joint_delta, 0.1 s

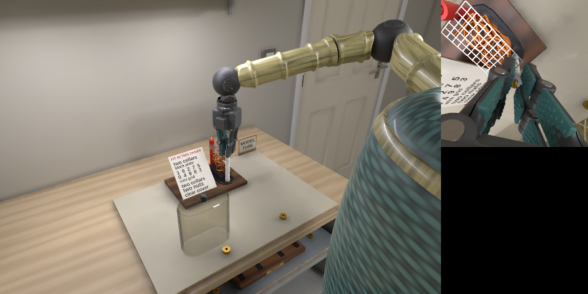R joints 106 19 73 100 -76 -77 125, 694 90 164, 0 0 -100, -74 -67 0, 11. Torso joints 676. Base. Camera -105 398 648, 82 -29 -49, -34 -94 -2

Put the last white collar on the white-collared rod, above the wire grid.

R500500500501500501500537 B500500500
